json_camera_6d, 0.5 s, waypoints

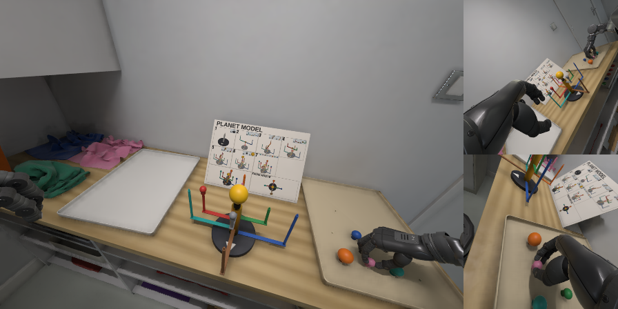R 410 309 450, -7 84 53, -73 -41 55, 13, tips 15 32 124, 24 59 125, 6 61 125, -10 40 57, -21 40 52. L -280 89 188, 24 62 74, -68 66 -33, 42, tips 15 -18 124, 24 -75 125, 6 -75 125, -10 -40 66, -22 -39 59. Base. Head -23 23. Camera 1274, 7 -84 -53
{"right": {"position": [0.410, 0.309, 0.450], "rotation": [-0.683, 0.350, -0.641, -0.727, -0.407, 0.552], "gripper": 0.013, "thumb": [0.015, 0.032, 0.124], "index": [0.024, 0.059, 0.125], "middle": [0.006, 0.061, 0.125], "ring": [-0.010, 0.040, 0.057], "little": [-0.021, 0.040, 0.052]}, "left": {"position": [-0.280, 0.089, 0.188], "rotation": [0.694, 0.427, -0.580, -0.679, 0.655, -0.330], "gripper": 0.042, "thumb": [0.015, -0.018, 0.124], "index": [0.024, -0.075, 0.125], "middle": [0.006, -0.075, 0.125], "ring": [-0.010, -0.040, 0.066], "little": [-0.022, -0.039, 0.059]}, "base": [0.000, 0.000, 0.000], "head": [-0.398, 0.399]}

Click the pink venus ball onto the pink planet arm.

{"right": {"position": [0.376, 0.220, 0.417], "rotation": [-0.682, 0.350, -0.642, -0.728, -0.408, 0.551], "gripper": 0.000, "thumb": [0.016, 0.046, 0.120], "index": [0.022, 0.053, 0.123], "middle": [0.006, 0.056, 0.123], "ring": [-0.010, 0.043, 0.056], "little": [-0.022, 0.042, 0.051]}, "left": {"position": [-0.280, 0.089, 0.188], "rotation": [0.699, 0.423, -0.577, -0.675, 0.656, -0.337], "gripper": 0.042, "thumb": [0.015, -0.018, 0.124], "index": [0.023, -0.076, 0.126], "middle": [0.006, -0.076, 0.125], "ring": [-0.010, -0.040, 0.065], "little": [-0.021, -0.039, 0.059]}, "base": [0.000, 0.000, 0.001], "head": [-0.398, 0.399]}
